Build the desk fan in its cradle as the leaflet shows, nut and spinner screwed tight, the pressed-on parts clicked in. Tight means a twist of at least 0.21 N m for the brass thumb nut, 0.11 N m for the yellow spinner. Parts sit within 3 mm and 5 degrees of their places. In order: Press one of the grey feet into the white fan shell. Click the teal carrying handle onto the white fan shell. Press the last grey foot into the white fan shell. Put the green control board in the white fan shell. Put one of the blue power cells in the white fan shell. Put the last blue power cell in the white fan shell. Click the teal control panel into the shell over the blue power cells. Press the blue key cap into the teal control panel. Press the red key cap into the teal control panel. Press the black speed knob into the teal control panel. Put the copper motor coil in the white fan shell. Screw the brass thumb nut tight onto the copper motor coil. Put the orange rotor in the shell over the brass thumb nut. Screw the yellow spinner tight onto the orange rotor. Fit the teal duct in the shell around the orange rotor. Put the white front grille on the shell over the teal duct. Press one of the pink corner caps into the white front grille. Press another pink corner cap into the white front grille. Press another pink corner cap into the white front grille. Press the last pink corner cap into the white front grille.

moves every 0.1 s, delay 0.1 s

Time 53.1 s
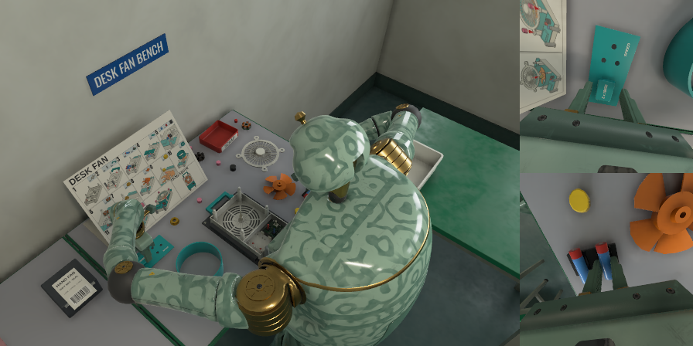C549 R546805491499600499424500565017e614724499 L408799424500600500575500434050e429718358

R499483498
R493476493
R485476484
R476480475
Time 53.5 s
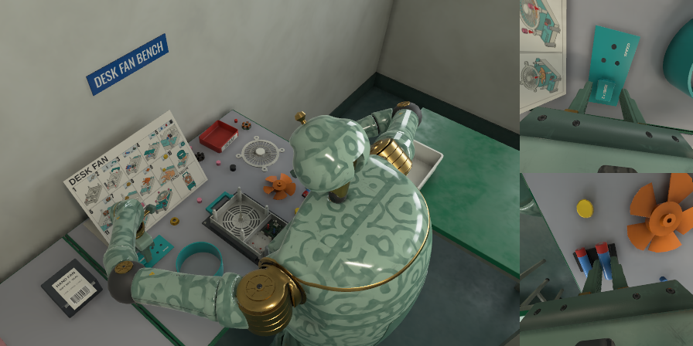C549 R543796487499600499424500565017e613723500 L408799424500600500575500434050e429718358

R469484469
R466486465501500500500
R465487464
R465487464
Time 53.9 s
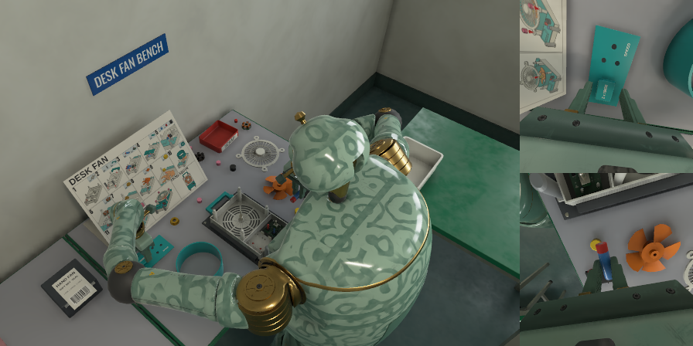C549 R531791475500600499424500565017e601731502 L408799424500600500575500434050e429718358

R465488464
R465491463
R465494463500500500500
R464497463
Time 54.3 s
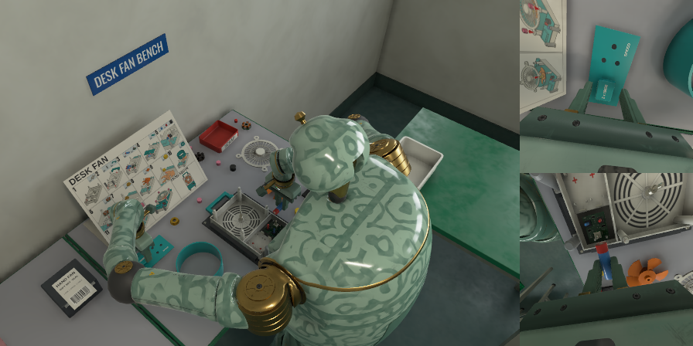C549 R514786457500600499424501565017e572738501 L408799424500600500575500434050e429718358

R465499463501500501500
R468504466e455510480
R472512471e466515477
R481518478e480517480
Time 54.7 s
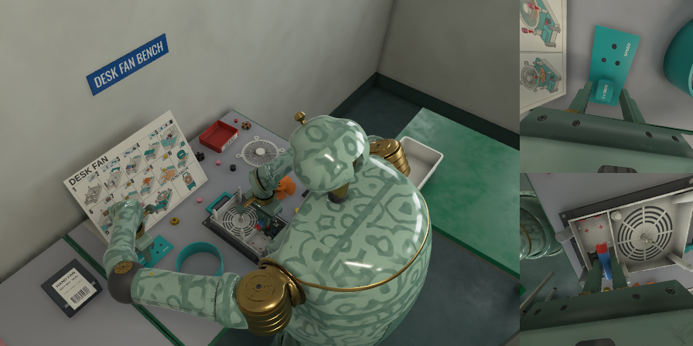C549 R501787444500600500424500565017e555740495 L408799424500600500575500434050e429718358

R490518488e493515486
R496513495e501511492
R499506498
R501502500500499500500
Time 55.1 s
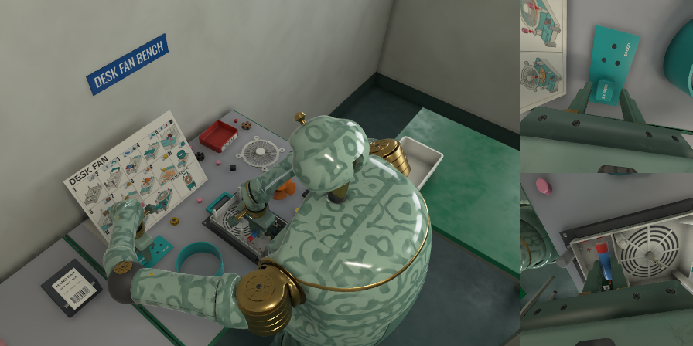C549 R497794439500600500424500565017e550747488 L408799424500600500575500434050e428718358

hold
hold
R500499500
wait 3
R501506499499501501500
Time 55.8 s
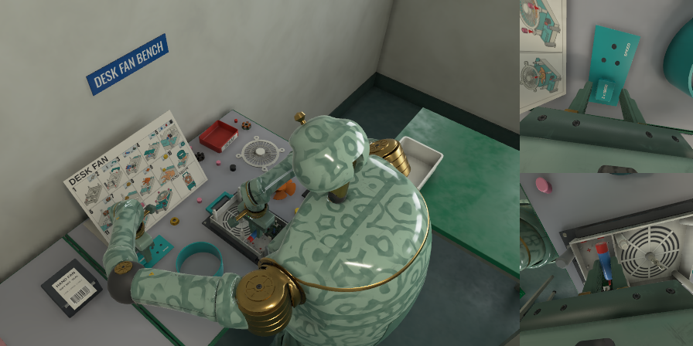C549 R497794439500600500424500564017e550747488 L408799424500600500575500434050e428718358

R501513498498502501500
R501514498
R500511499
R500508499
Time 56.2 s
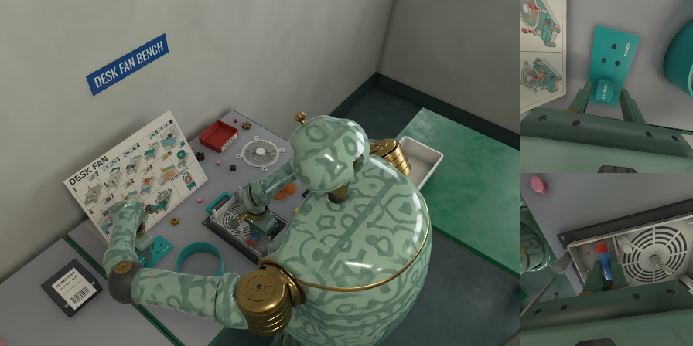C549 R497799439499600498425501566017e552750487 L408799424500600500575500434050e428718358

R500505499
hold
hold
hold
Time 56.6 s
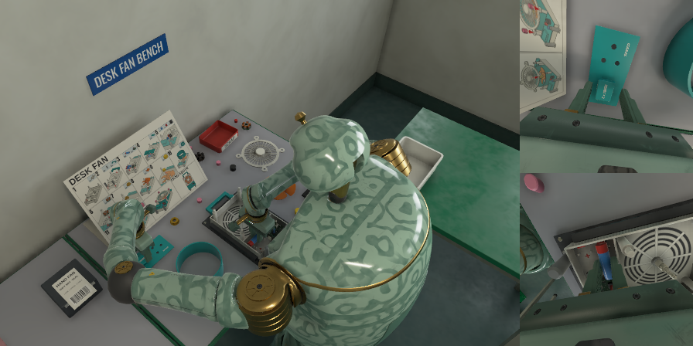C549 R497801439499600498425500566017e553751486 L408799424500600500575500434050e428718358

R501504499
R501508499
R500509499
R500509499
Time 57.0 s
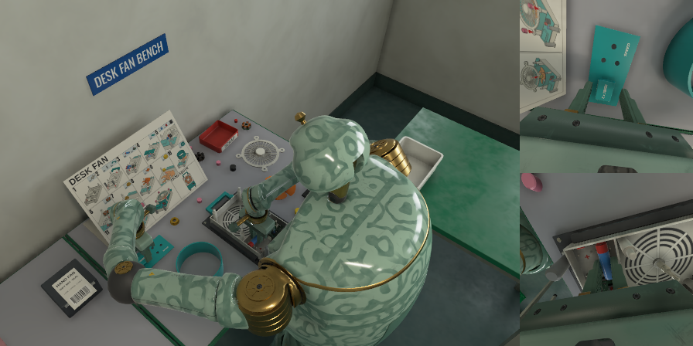C549 R497802438499600498425500566017e553751486 L408799424500600500575500434050e429718358

hold
hold
R500508499499500500500
hold
hold
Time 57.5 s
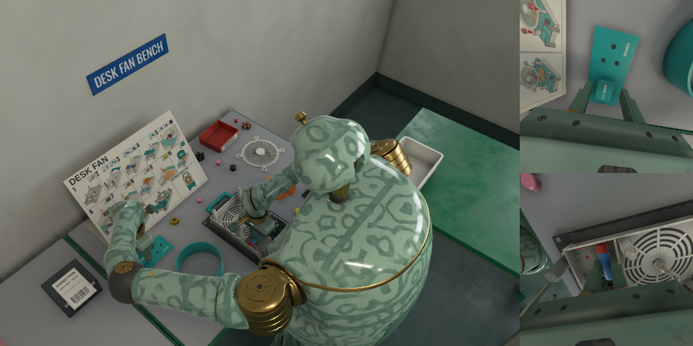C549 R497802438499600498425500566017e553752486 L409799423500600500575500434050e429718358

R500504499
R500501499500500500510
R500500499
hold
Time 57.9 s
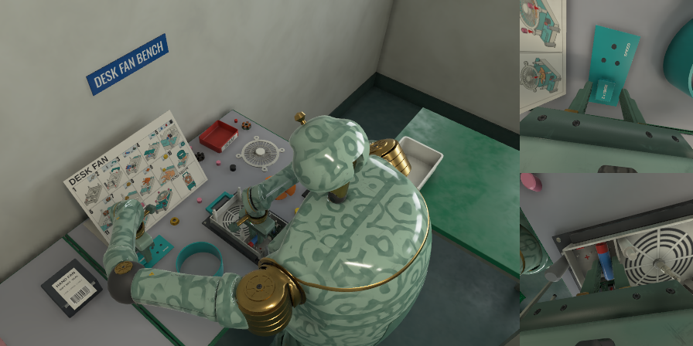C549 R497802438499600498424501566026e553752486 L408799424500600500575500434050e428718358

hold
hold
R499500500500500500493
R499497501
R500487500
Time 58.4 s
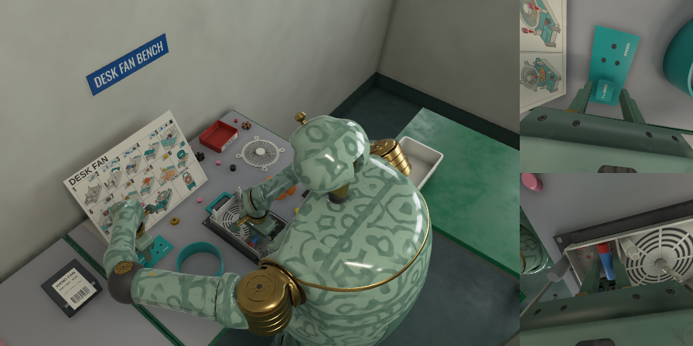C549 R497802438499600498425500566019e553752486 L408799423500600500575500434050e428718358

R502475501e495488508
R508469505e499484513
R516470511500500500511
R526479519
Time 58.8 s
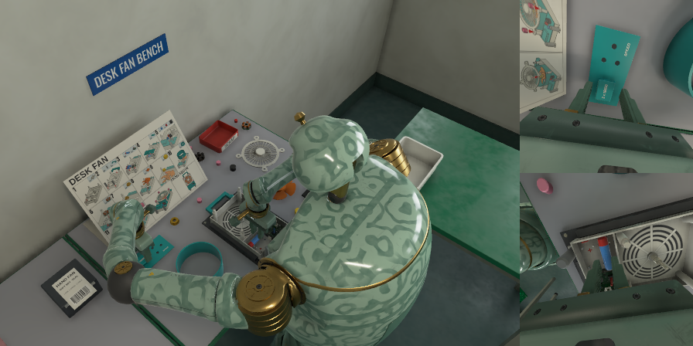C549 R499792440499600498425500566019e553745492 L408799424500600500575500434050e428718358

R535488526
R540496529
R542500530e553493513
R542503530501500499500e556493509
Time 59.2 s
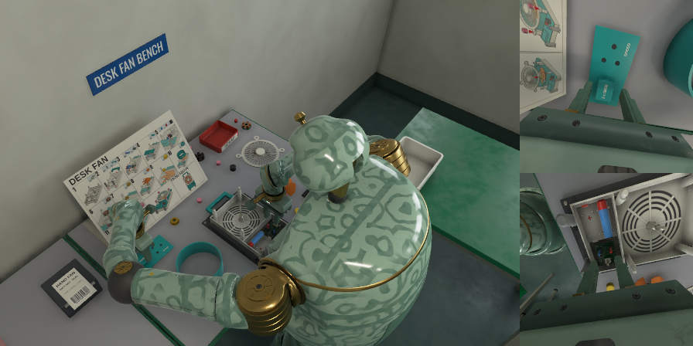C549 R514787451498600498424500566030e573740500 L408799424500600500575500434050e428718358

R541506529
R540507529500501499500
R540507529
R541507530501500499500
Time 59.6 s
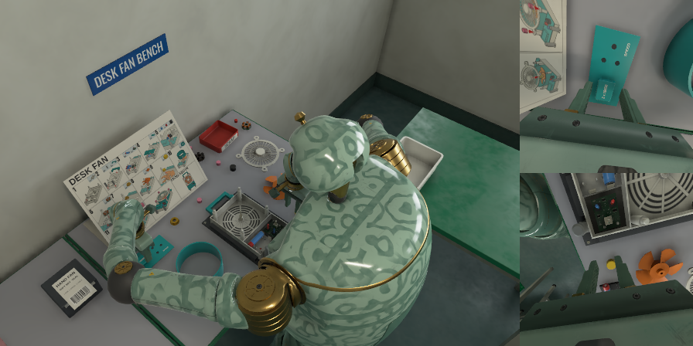C549 R529789462499600499425500566030e591736502 L408799424500600500575500434050e428718358

R541507529
R539507528500500499500
R536507526
R528508520
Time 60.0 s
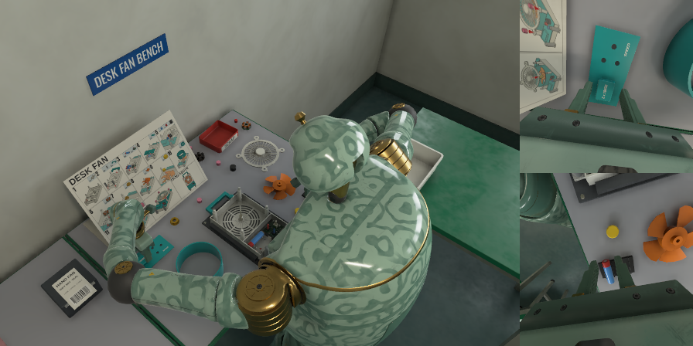C549 R548793477500600499425500566030e617719499 L408799424500600500575500434050e428718358

R519507513
R510504507
hold
hold
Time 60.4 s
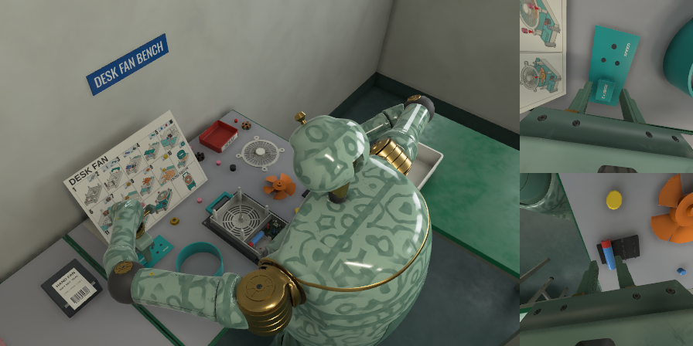C549 R555796482500600500425500566030e621714498 L408799424500600500575500434050e428718358

hold
R500500499
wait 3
R499508502500499500500
R498516504
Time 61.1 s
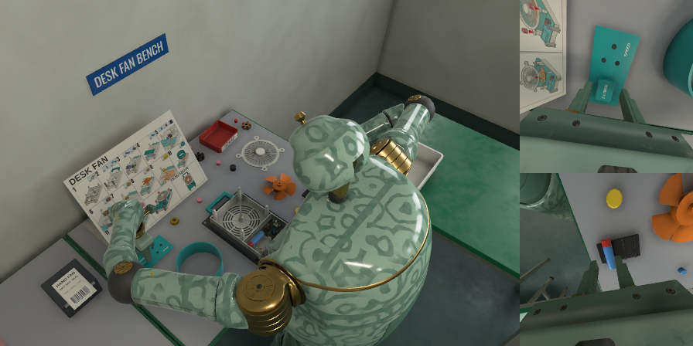C549 R555796482500600500425500566030e621714498 L408799424500600500575500434050e428718358

R499520504499499500500
R500518502
R500512500
R500506499
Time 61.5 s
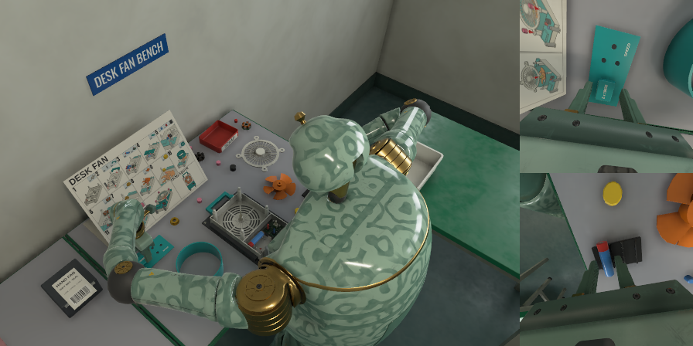C549 R554803484500600499424501565030e619719498 L408799424500600500575500434050e428718358

hold
R500500500
R500500500500500500478
hold
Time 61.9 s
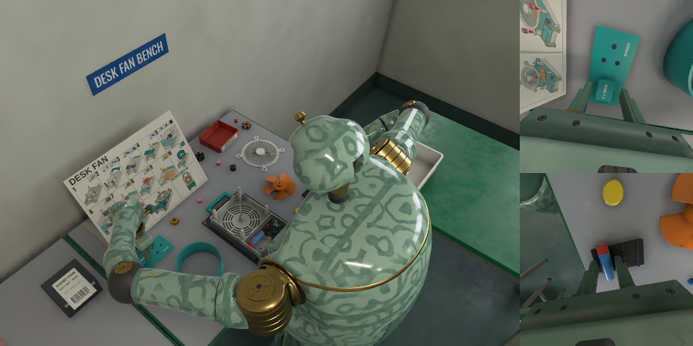C549 R554805483500600499424501565025e619720498 L408799424500600500575500434050e428718358

hold
hold
R500497500
R500487499
R498476497
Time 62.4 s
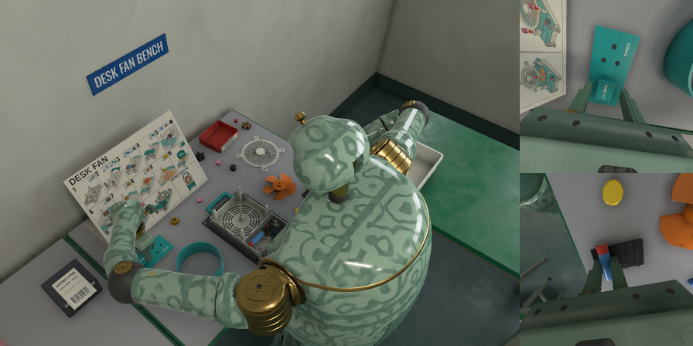C549 R554805483500600499424501565017e619720498 L408799424500600500575500434050e428718358

R490472490
R481473482501500500500
R471476473
R465480468
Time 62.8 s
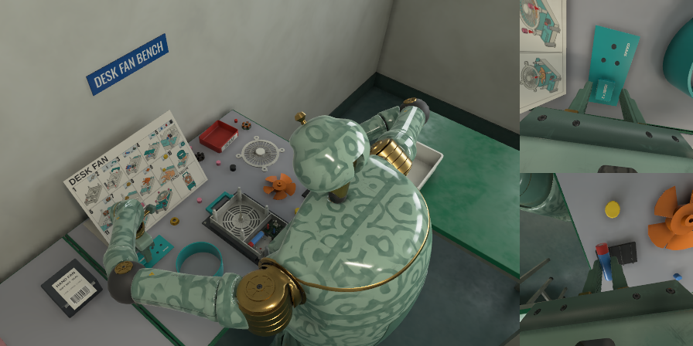C549 R549793478500600500424500565017e614722500 L408799424500600500575500434050e428718358

R463482466
R463482465
R463483464
R463485464
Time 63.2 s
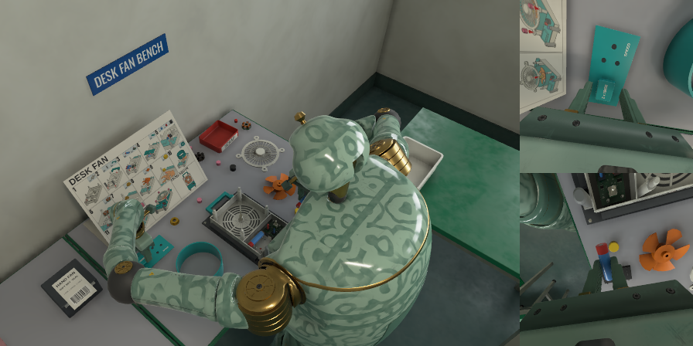C549 R535786465500600499424500565017e597732502 L408799424500600500575500434050e428718358

R462492464501500500500
R462499464
R462504463
R463509464
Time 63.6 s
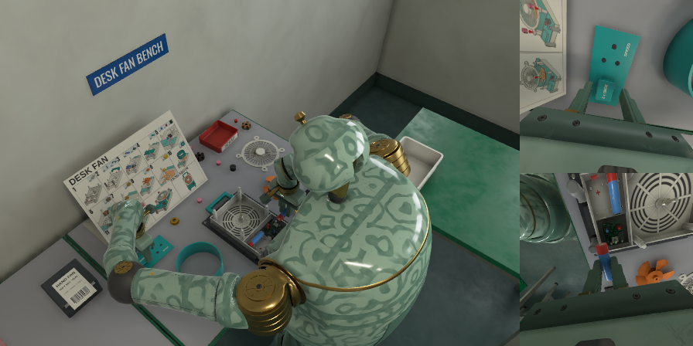C549 R519782449501600500424500565017e568737501 L408799424500600500575500434050e428718358

R468517468e464520474
R475523475
R486524484
R494520492
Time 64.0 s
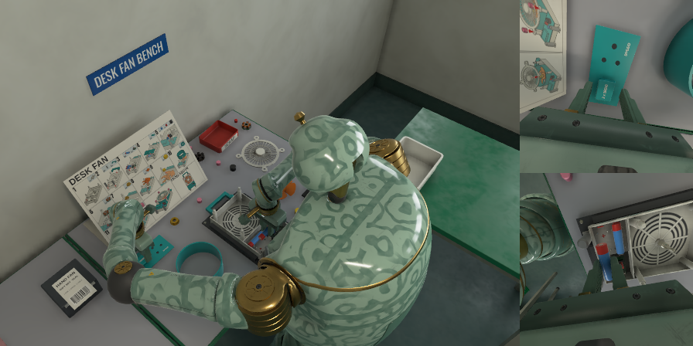C549 R504790435501600500424501565017e550746489 L408799424500600500575500434050e429718358

R499512498500500501500
hold
hold
R500500500
